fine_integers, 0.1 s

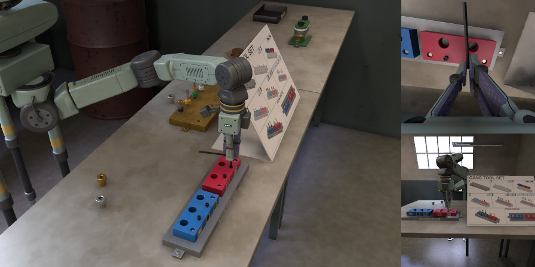R 829 72 96, 0 0 -100, -12 99 0, 4. Base. Camera 1118 -765 767, -34 75 -56, 91 41 -1
82864,7168,9648,-1931,31351,-30,369,0,0,0

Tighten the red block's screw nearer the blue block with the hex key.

82910,6783,10705,-6350,30759,-28,0,-6,-1,0
